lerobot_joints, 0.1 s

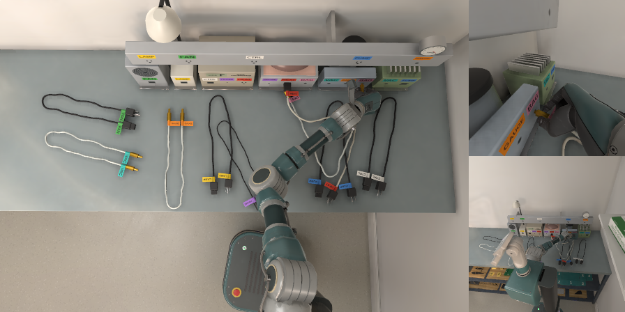R joints 18 40 128 75 -38 -40 48, -159 -800 890, 6 -61 -79, -97 -22 9, 3, tips 19 32 124, 16 56 126, 7 45 63, -10 43 56, -22 42 51. Torso joints 759. Base. Camera 224 -318 2125, 2 -13 -99, -98 -18 0
{"j1.pos": 18.4, "j2.pos": 39.6, "j3.pos": 127.8, "j4.pos": 75.0, "j5.pos": -38.4, "j6.pos": -39.9, "j7.pos": 47.7, "grip.pos": 3, "thumb_x.pos": 18.7, "thumb_y.pos": 32.3, "thumb_z.pos": 124.0, "index_x.pos": 15.9, "index_y.pos": 56.0, "index_z.pos": 126.0, "middle_x.pos": 6.9, "middle_y.pos": 44.9, "middle_z.pos": 62.9, "ring_x.pos": -9.9, "ring_y.pos": 43.2, "ring_z.pos": 55.5, "little_x.pos": -21.9, "little_y.pos": 41.9, "little_z.pos": 50.6, "t1.pos": 759.1, "forward.pos": 0.0, "left.pos": 0.0, "turn_left.pos": 0.0}

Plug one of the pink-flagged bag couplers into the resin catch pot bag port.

{"j1.pos": 18.0, "j2.pos": 39.4, "j3.pos": 128.0, "j4.pos": 75.2, "j5.pos": -37.6, "j6.pos": -40.1, "j7.pos": 47.2, "grip.pos": 0, "thumb_x.pos": 20.7, "thumb_y.pos": 48.3, "thumb_z.pos": 118.5, "index_x.pos": 19.4, "index_y.pos": 39.0, "index_z.pos": 119.0, "middle_x.pos": 6.8, "middle_y.pos": 44.9, "middle_z.pos": 62.7, "ring_x.pos": -10.0, "ring_y.pos": 43.4, "ring_z.pos": 55.4, "little_x.pos": -21.6, "little_y.pos": 41.9, "little_z.pos": 50.5, "t1.pos": 759.2, "forward.pos": 0.1, "left.pos": -0.2, "turn_left.pos": 0.1}
